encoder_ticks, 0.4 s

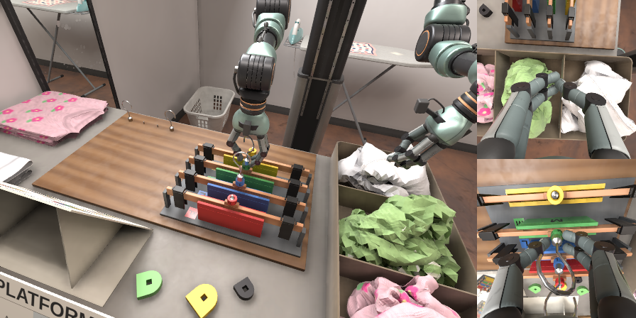R joints 41 -7 42 -5 -83 -85, 616 -169 966, 0 0 -100, 0 100 0, 18, tips 0 -18 146, 12 17 146, -12 17 146. L joints 33 5 68 30 -100 3, 588 181 1046, 1 -42 -91, -100 0 -1, 0, tips 0 6 144, 12 -3 146, -12 -3 146. Torso joints 937. Base. Camera 1127 -69 1397, -74 -18 -64, -29 96 6
2518,1970,2526,1990,1101,1085,18,0,-18,146,12,17,146,-12,17,146,2418,2106,2821,2384,912,2077,0,0,6,144,12,-3,146,-12,-3,146,937,0,0,2048

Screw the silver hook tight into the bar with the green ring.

2492,1967,2623,1984,1031,630,19,0,-18,145,12,17,146,-12,18,146,2418,2106,2821,2384,912,2077,0,0,5,144,12,-2,146,-12,-2,146,937,0,0,2048
